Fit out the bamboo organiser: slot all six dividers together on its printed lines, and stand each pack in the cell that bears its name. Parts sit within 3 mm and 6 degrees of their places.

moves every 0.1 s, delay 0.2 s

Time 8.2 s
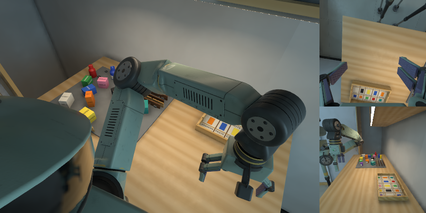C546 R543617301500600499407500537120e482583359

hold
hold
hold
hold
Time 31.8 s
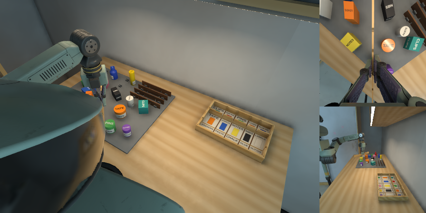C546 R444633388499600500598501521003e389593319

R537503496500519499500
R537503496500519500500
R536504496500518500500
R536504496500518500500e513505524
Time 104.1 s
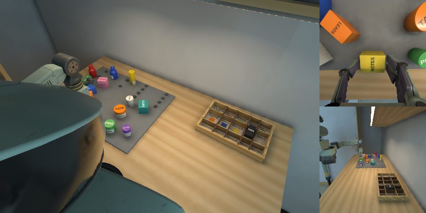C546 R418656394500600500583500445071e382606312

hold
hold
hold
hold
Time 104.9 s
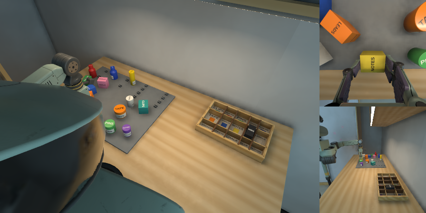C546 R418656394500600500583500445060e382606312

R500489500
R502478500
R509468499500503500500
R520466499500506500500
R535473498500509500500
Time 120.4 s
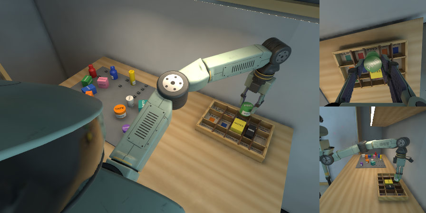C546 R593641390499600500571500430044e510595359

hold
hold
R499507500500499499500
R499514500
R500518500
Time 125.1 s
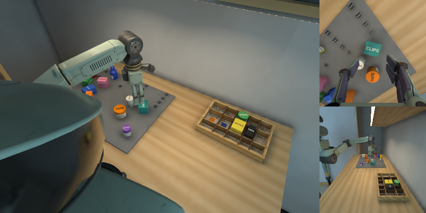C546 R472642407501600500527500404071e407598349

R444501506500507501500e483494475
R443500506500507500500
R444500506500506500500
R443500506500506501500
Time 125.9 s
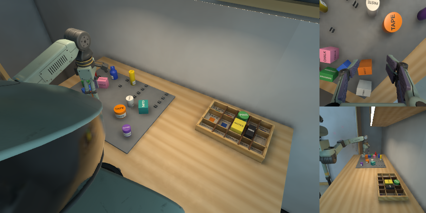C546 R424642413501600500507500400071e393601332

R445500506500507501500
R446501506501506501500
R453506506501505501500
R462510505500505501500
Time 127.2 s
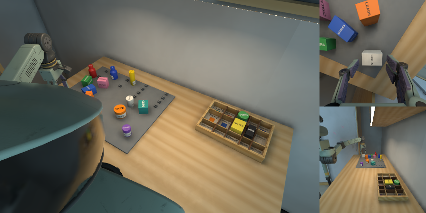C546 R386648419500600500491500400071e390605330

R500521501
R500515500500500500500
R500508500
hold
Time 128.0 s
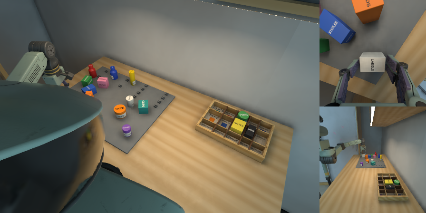C546 R386656419500600500490500400071e389610330

hold
hold
hold
hold
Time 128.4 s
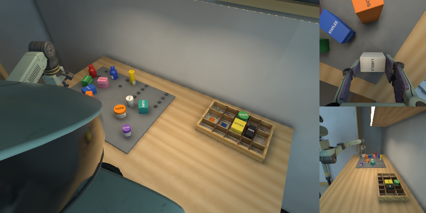C546 R386656419500600500490500400060e389610330

hold
hold
hold
R500489500
R500477500
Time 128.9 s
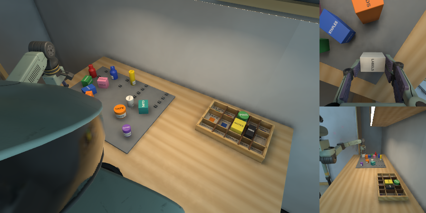C546 R386656419500600500490500400059e389610330

R502463500
R506455498
R519459496500502500500
R534470493500503500500
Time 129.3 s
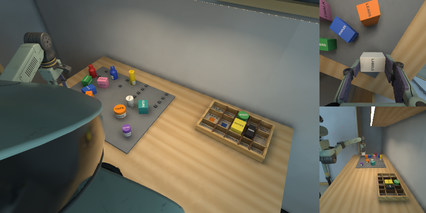C546 R387644419500600500491500400059e391605331

R546483490500503500500e500485491
R553493488500503500500e500483490
R554499487499503499500e500489492
R555501488499504499500e501494498
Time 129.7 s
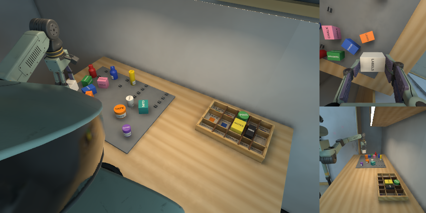C546 R402633415499600501487501401059e392597329

R556502488499504499500
R556502487500504499500
R557502487500504499500
R557501488500503499500
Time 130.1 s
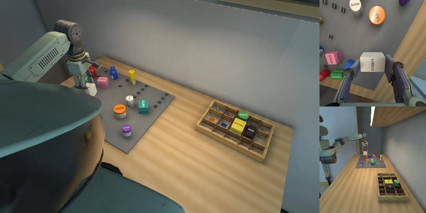C546 R425633409499600500481500402059e392593327

R556501488499503499500
R555501488499504499500
R555502488500504499500e512501519
R556502488500504499500e515501522
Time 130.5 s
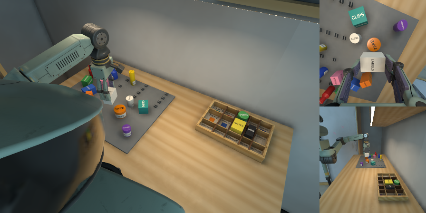C546 R449634403500600500476500403059e396591331

R556501488500504499500
R556501488500504500500
R555501487500503500500
R555501487500503499500
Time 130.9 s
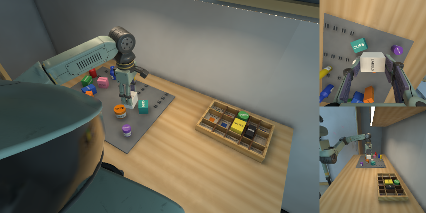C546 R472635397500600500471500404059e402590339

R555501488500504499500
R554501488500504499500
R555501488500504499500e534499526
R554501488500504500500e537501526
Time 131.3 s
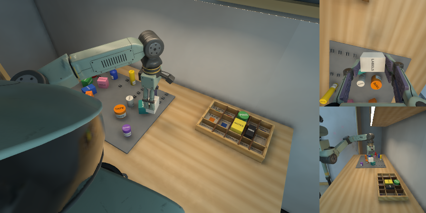C546 R496635391500600500466500406059e414587349

R555501488500503500500
R555501488500503499500e542504523
R556501487500504499500e545512525
R555502488500504499500e546509520
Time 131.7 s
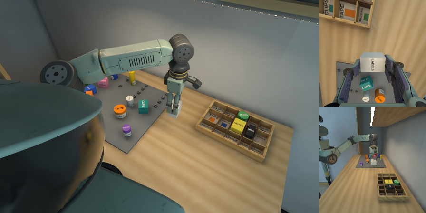C546 R519636385499600500461500408059e431586359

R555501488500504499500e548501514
R555501487501504500500e550498510
R555501487501503500500
R556501488500503499500
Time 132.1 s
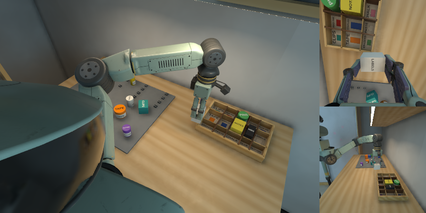C546 R543636379500600499456499410059e451589367

R554501488500504499500
R554501488501504499500
R556501488501504499500
R556501488500504499500
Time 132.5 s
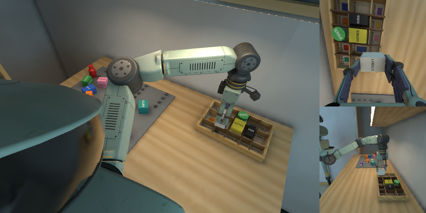C546 R566637372499600499451499413059e474589369

R555502488500504499500
R553502489501503499500
R549503490501503499500
R540505492501503499500
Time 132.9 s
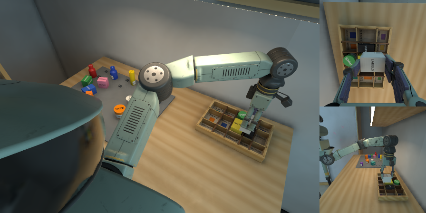C546 R589637366500600499446499416059e498591364

R525508495
R512509498
R503506501
hold
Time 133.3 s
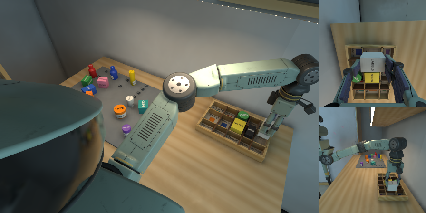C546 R604640362500600500444500417059e515594356

hold
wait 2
R500507500
R500514500
R499519500
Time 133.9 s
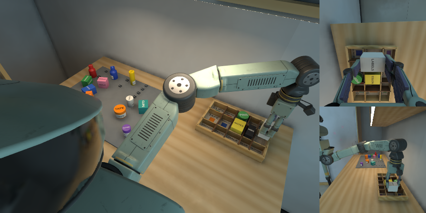C546 R604641362500600500444500417059e515595356

R499518500
R500517499
R500517500
R500515500
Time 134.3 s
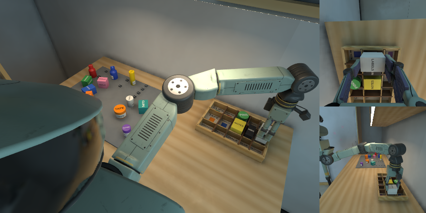C546 R604648362500600500444500417059e514598358

R500512500
R500507500
R500504500
R500502500
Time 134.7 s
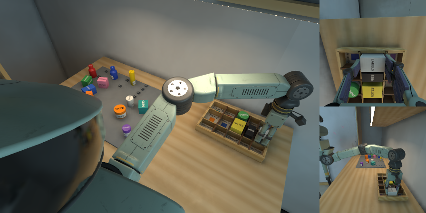C546 R604654362500600500444500417059e514601359

hold
hold
R500500500500500500510
R500500500500500500507
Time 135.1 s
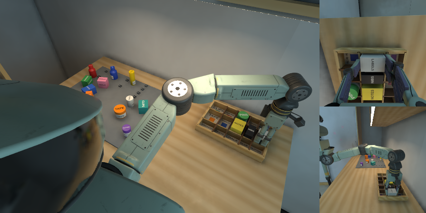C546 R604656362500600500444500417059e514601359

hold
hold
hold
hold
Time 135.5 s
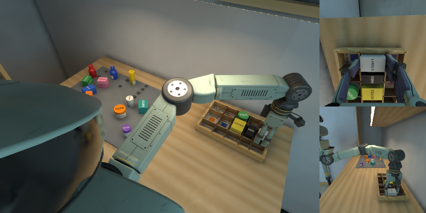C546 R604656362500600500444500417066e514601359

R500490500
R499479500
R491469500500499500500
R481467501500496500480
R466474502500493500500
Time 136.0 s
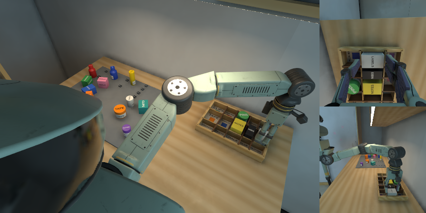C546 R604650362500600500444500417066e514599359

R455486502500491501500
R447495503500489501500
R446500502499489500500
R446501502499489500500
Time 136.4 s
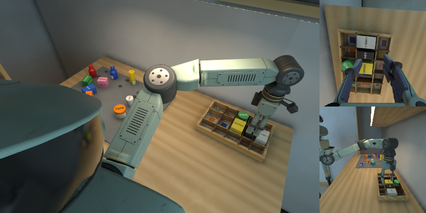C546 R588641364500600501453501412051e501592363

R446501502499489501500
R446502502499489501500e450507507
R445502502499488501500e448511505
R445502503499488501500e447506500
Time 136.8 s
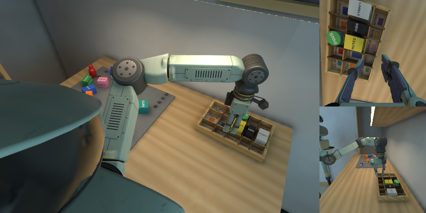C546 R565641365501600501468501405046e478589368

R444501503499489501500e447500494
R444502502499489501500e446500490
R446502502499489501500e449502487
R446502503500488501500
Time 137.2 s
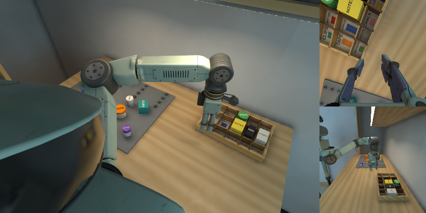C546 R542641367501600500485500401046e455591369

R446502503500489501500
R446501502499489501500
R445501502499489500500
R445502502499489500500
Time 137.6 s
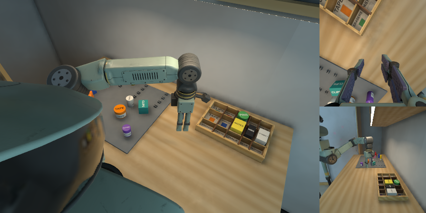C546 R519642369500600501501501400046e432592363

R445502502499488501500e455502465
R445502503500488501500e459499461
R446501503500489501500
R446501503499489501500
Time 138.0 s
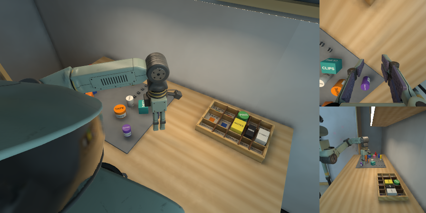C546 R496643370501600500518500402046e411594350

R449502502499490501500
R457504502500491501500
R466505501500493501500
R480508501500496500500
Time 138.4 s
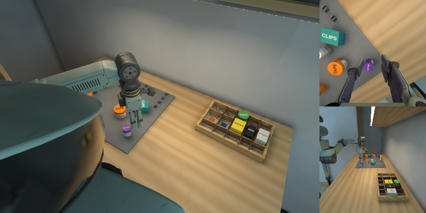C546 R474644372500600500533500406046e395597334

R490509501500498500500
R497507501
hold
hold
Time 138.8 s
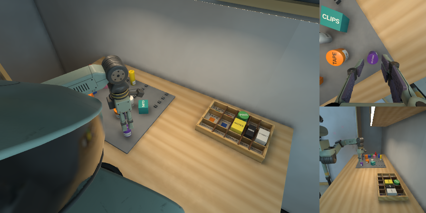C546 R466647373500600500538500408046e390601326

hold
hold
R500510499
R500519499
R500520500
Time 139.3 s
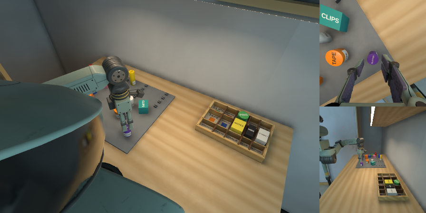C546 R466647373500600500538500408046e390601327

R500514500
R500508500
hold
hold
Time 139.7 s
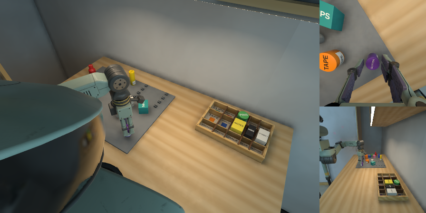C546 R466655372500600500538500408046e389604327

R500500500500500500480
hold
hold
hold
hold
